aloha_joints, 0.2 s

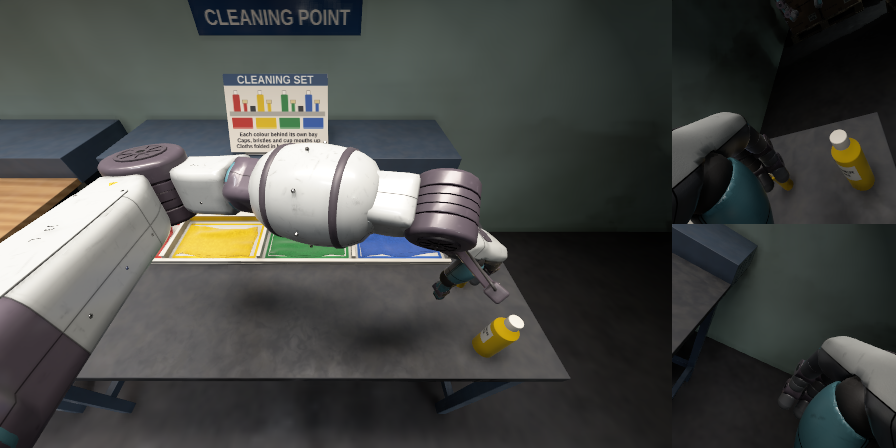R joints 135 118 -100 110 81 -64 4, 424 -746 259, 0 0 -100, 98 -20 0, 56, tips 22 20 153, 30 96 155, 6 96 154. L joints 103 14 -87 124 55 -71 48, 449 -242 211, 0 1 -100, -44 90 1, 65, tips 21 -15 153, 30 -100 154, 6 -101 154. Torso joints 473. Base. Head 0 46. Camera 200 0 636, 70 0 -72, 0 -100 0
[1.803, 0.252, -1.520, 2.167, 0.962, -1.231, 0.841, 0.55, 0.021, -0.015, 0.153, 0.030, -0.100, 0.154, 0.006, -0.101, 0.154, 2.348, 2.067, -1.753, 1.924, 1.416, -1.117, 0.068, 0.47, 0.022, 0.020, 0.153, 0.030, 0.096, 0.155, 0.006, 0.096, 0.154, 0.473, 0.000, 0.000, 0.000, -0.001, 0.799]

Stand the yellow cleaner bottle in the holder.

[1.803, 0.140, -1.530, 2.108, 0.951, -1.226, 0.846, 0.55, 0.021, -0.015, 0.153, 0.030, -0.101, 0.154, 0.006, -0.101, 0.154, 2.350, 2.068, -1.750, 1.924, 1.419, -1.118, 0.067, 0.47, 0.022, 0.020, 0.153, 0.030, 0.095, 0.155, 0.006, 0.096, 0.154, 0.473, 0.000, 0.000, 0.000, 0.001, 0.799]
